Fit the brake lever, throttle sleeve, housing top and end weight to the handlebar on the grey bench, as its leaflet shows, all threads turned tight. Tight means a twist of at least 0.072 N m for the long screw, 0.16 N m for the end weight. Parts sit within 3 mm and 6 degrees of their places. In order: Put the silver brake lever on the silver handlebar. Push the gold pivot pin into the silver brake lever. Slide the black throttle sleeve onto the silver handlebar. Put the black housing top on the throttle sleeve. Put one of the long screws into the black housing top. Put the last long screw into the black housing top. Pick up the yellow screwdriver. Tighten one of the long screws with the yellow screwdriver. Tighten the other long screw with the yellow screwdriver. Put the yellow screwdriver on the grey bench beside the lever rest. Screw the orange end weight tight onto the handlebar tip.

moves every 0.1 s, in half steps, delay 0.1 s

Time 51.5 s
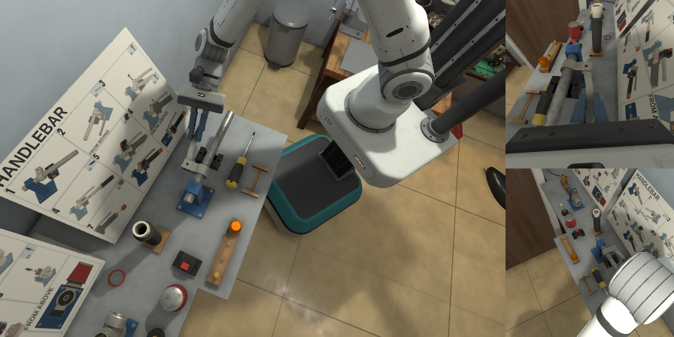C568 R483661328482558421402498520011e542548368

R500500500500500500511
hold
hold
hold
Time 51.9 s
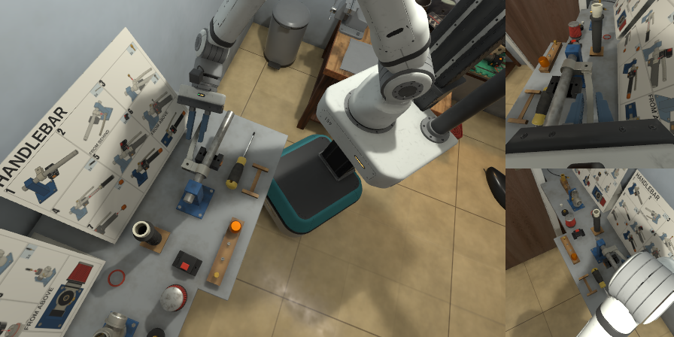C568 R483661328482558421402498520022e542548368

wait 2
R500480500
R501460498502500499506
R508454485509506495500
R514458467516514491500
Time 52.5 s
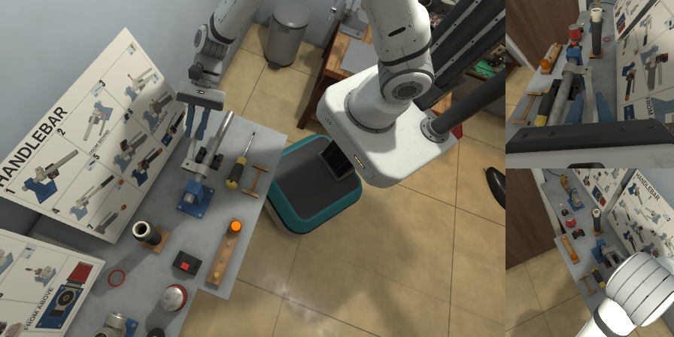C568 R483655327482561423402499522028e547543366

R523468442525522487500
R531478425531530483500
R533488418529534486500
R532494416526534489500
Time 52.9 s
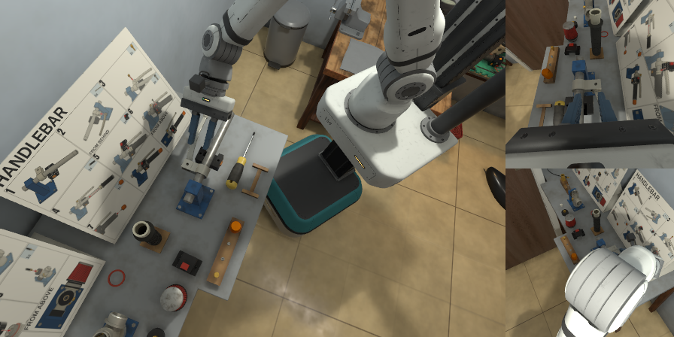C568 R488650314476575438408503539028e562533354

R530500417523534493500
R530504415520536496500
R530508415515538502500
R527510418510536507500
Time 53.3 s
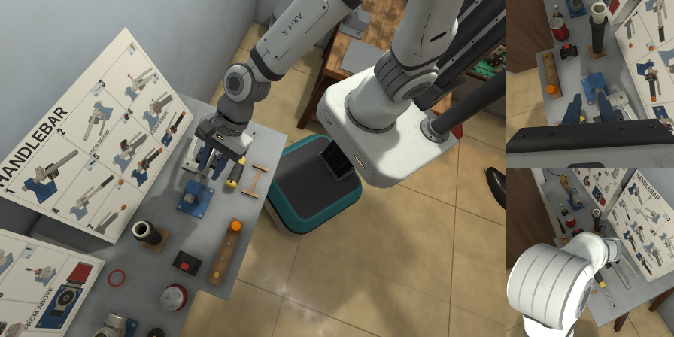C568 R495650296466584458421499562028e571530341

R521508434506528507500
R514508454504520505500
R509506464502516506500
R509506464500514506500
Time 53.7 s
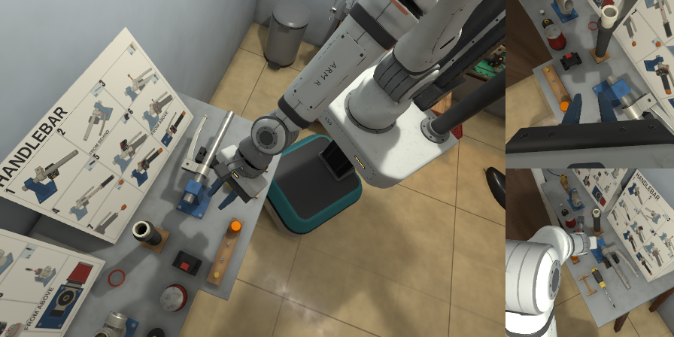C568 R499653283455584470435492576028e573531332

R511508459498518509500
R516514439496526514500
R522522417493532521500
R523530406489536526500
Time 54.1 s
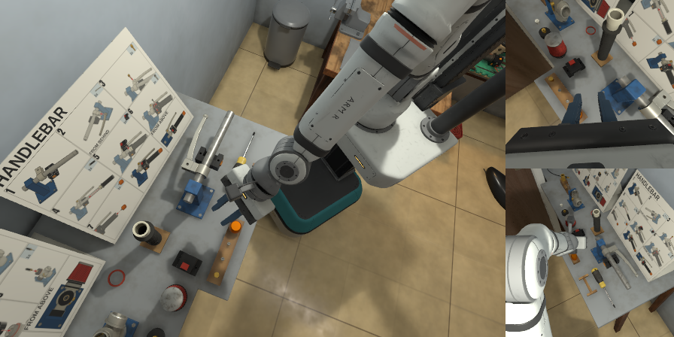C568 R502655272444579476449490586028e575535321

R520534409483536528500
R515538415479532529500
R511540422477528529500
R503538443481520522500
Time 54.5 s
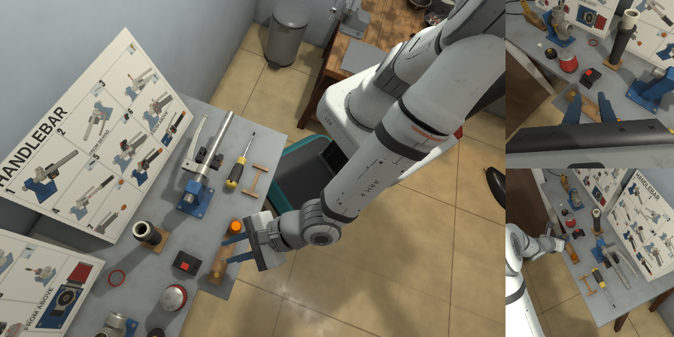C568 R506663252425564484474494596028e576548299

R495532468487514514500
R495516489
R499506496497502503500
hold
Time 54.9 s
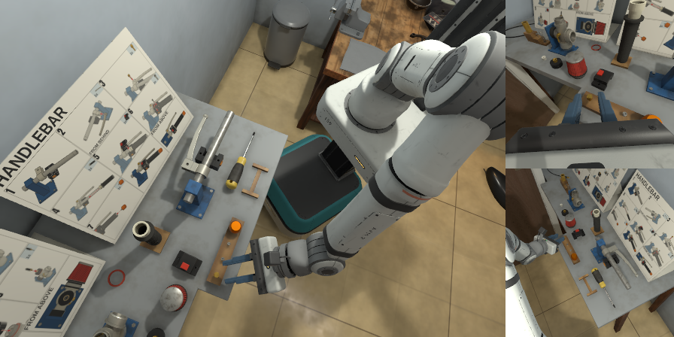C568 R505669246418556487484500599028e575555292

R501500502
R498502501
R487516497
R476528494
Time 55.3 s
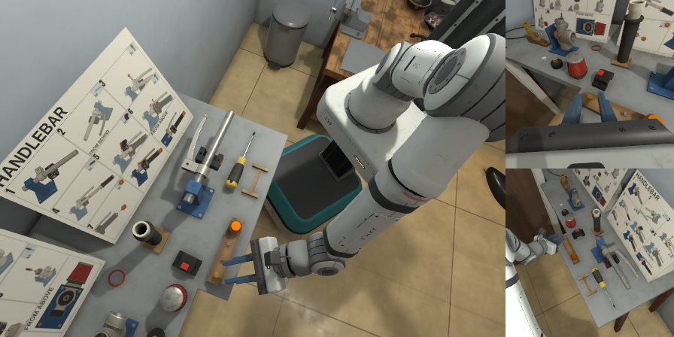C568 R505669246418555486484500599028e574556292

R473532493500502500500
R478526496
R483518499
R489514499
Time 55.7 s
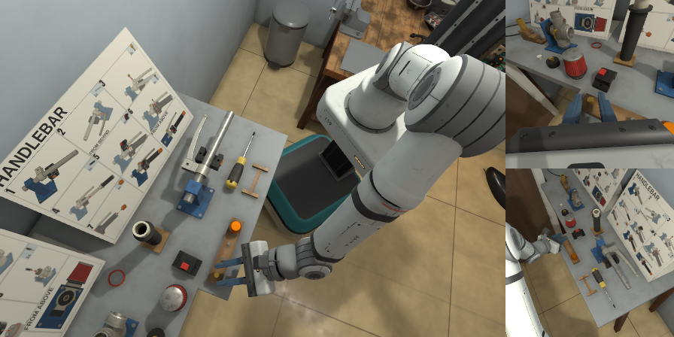C568 R499676245418555487485500599028e570562289

R496506499
hold
R500498500500500500472
R500500500
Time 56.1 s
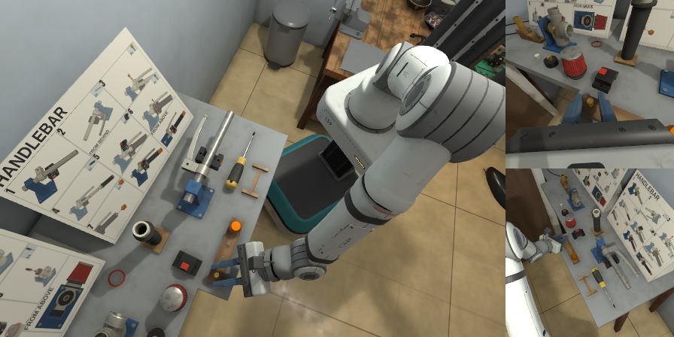C568 R499677245418555487485500599028e570562289

hold
R500500500
hold
hold
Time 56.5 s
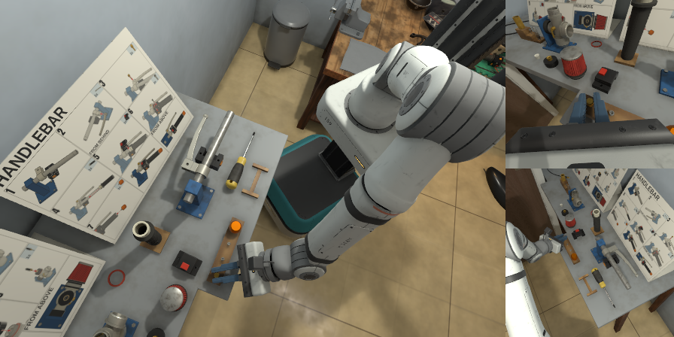C568 R498677245418555487485500599012e570562289

hold
hold
R500478500
R499456502
R496440516500504500500
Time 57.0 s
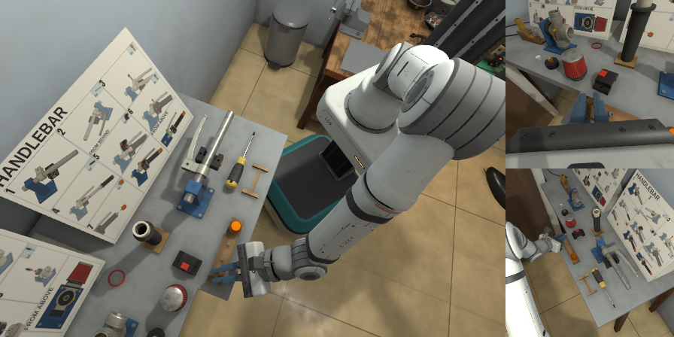C568 R498672245418555487485500599012e571559291

R492434531500510500500
R484430552500514500500
R476428571500518500500
R474434586500520500500
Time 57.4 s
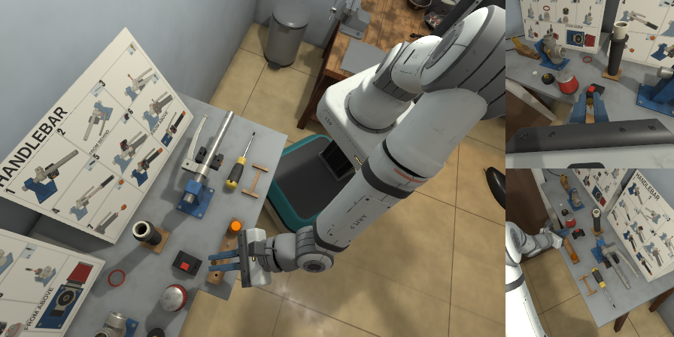C568 R494656257417555496496501600012e573548301

R474438591502522499500
R470446594502522499500
R469452598500522500500
R469460602500524500500
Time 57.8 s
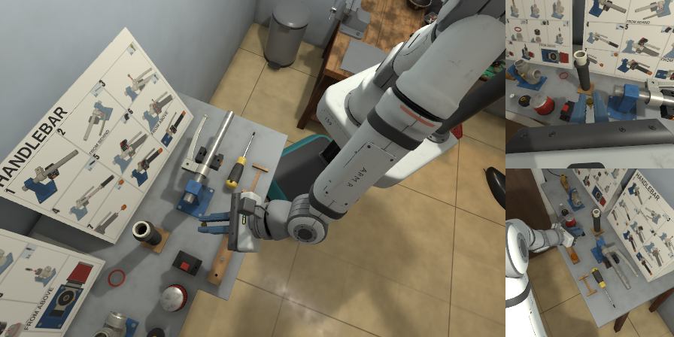C568 R489646275417556508509500600012e574539313

R469466604502524499500
R469476604502524499500
R469488604500522500500
R470506600500522500500
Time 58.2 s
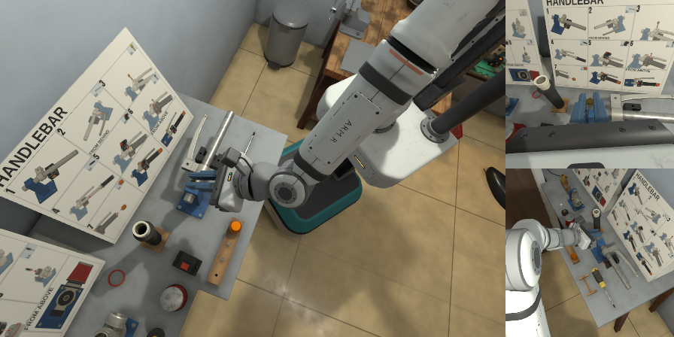C568 R482641298420556521526500597012e572535323

R474522591502520499500
R483534559502514499500
R494538524
R499526504500502500500
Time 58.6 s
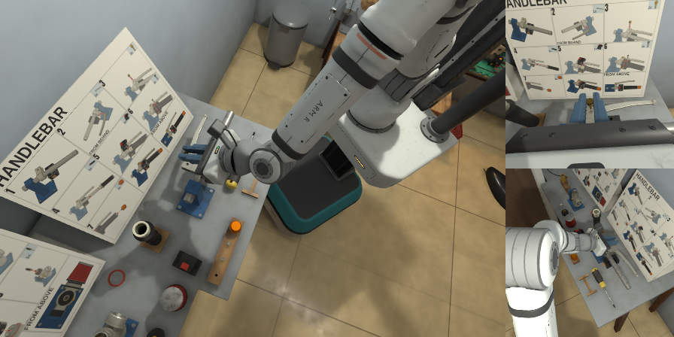C568 R478647311423556530536499593012e566538325

hold
hold
hold
R502478499
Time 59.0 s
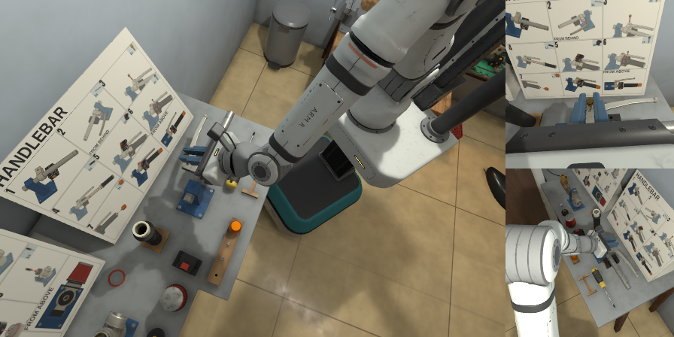C568 R478648311423556530536499593012e565538324

R501460498
R505454488500498500500
R508462471500494500500
R516484439500486500500
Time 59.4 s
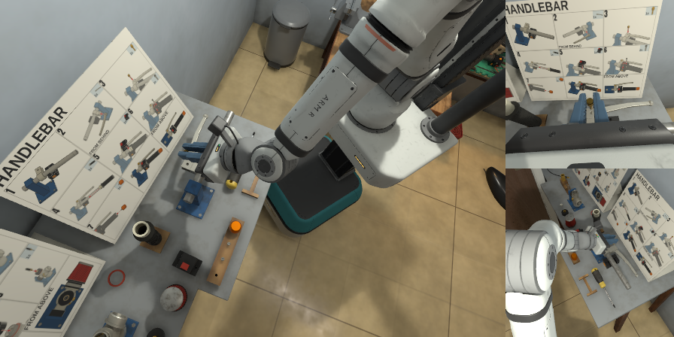C568 R479640308422556529534499594012e570534327

R524506414499482498500
R528524401499480498500
R530532400498478499500
R529536403498478499500
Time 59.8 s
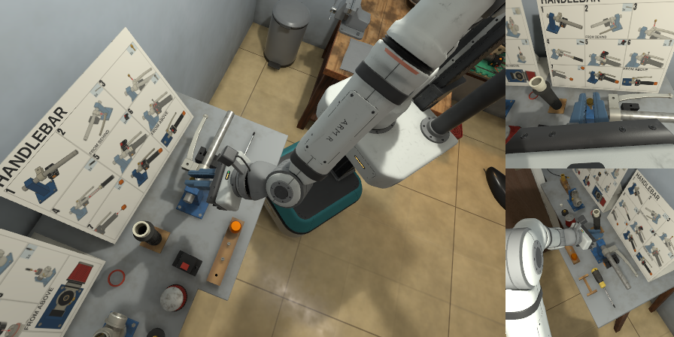C568 R485644288420557517520500598012e572537319

R529538403499478498500
R529542403499478498500
R529544404498478499500
R528548407498478499500
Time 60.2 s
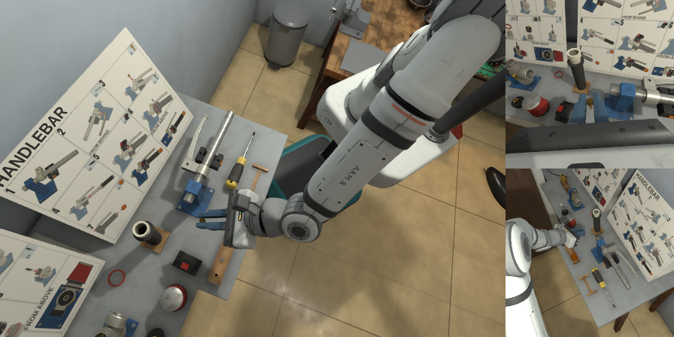C568 R492654265419558502503500600012e572543308

R528552409499478498500
R527554413499480498500
R524554425499482498500
R516548448499486498500
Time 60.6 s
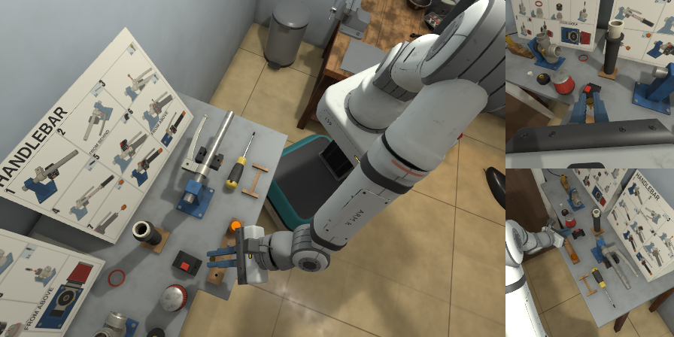C568 R497664249420559492490500600012e572552297

R510538468499490498500
R504522486
hold
hold
